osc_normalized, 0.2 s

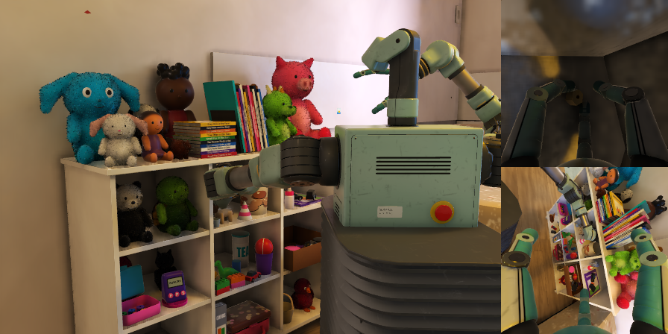R 439 -18 674, 6 85 -52, 92 15 35, 142, tips 0 -82 147, 71 41 147, -71 41 147. L 654 569 267, 28 82 -50, 16 47 87, 33, tips 0 24 147, 22 -12 147, -22 -12 146. Camera -971 277 657, 99 6 -14, 6 -100 -1

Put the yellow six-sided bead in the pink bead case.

[0.000, 0.000, 0.000, 0.000, 0.000, 0.000, -1.00, 0.000, 0.000, 0.000, 0.000, 0.000, 0.000, 0.000, 0.000, 0.000, -0.005, 0.000, -0.009, 0.000, 0.000, 0.000, 0.65, 0.000, -0.019, 0.000, -0.013, 0.013, 0.000, 0.013, 0.006, 0.000]
